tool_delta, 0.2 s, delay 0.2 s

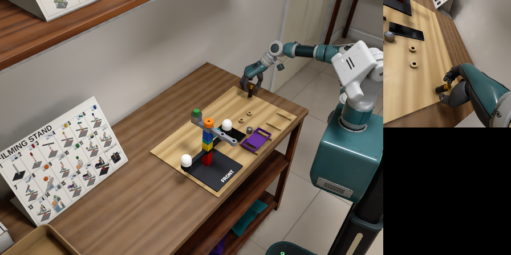R 290 1106 1447, 0 100 1, -99 0 -17, 34, tips 15 22 124, 23 72 125, 6 71 125, -10 40 66, -21 39 60. Base. Camera 1179, 0 69 73, 100 -1 0

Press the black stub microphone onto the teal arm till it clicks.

R500500514500500501466t500510500i500488500m500490500r500501499l500499500
